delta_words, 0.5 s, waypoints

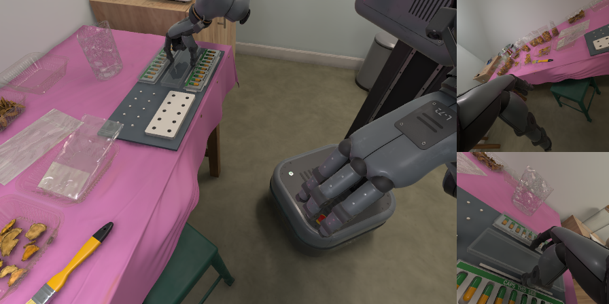R -141 436 719, -3 100 1, -93 -3 38, 32, tips 16 13 123, 26 79 125, 6 44 66, -13 41 58. L 153 271 162, 0 100 0, 93 0 37, 96, tips 17 13 122, 29 -106 123, 6 -107 125, -18 -107 121. Camera 1206, 0 78 62, 100 -1 0

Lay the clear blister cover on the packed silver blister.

R right 32 up 23 near 8 close 15t501509499i500493499m500501498r500501499 L right 0
